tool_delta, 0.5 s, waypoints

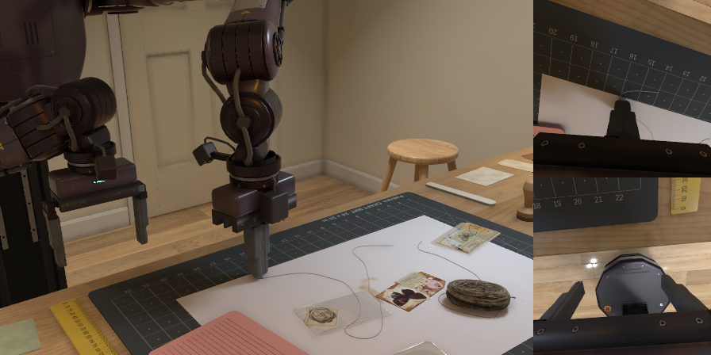R -249 362 749, 0 100 0, -83 0 -56, 110. L -21 365 685, 0 100 0, 69 0 72, 0. Camera 1135, -1 33 94, 100 3 0

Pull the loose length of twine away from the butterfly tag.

R500500500500500500500 L500500500500500499516
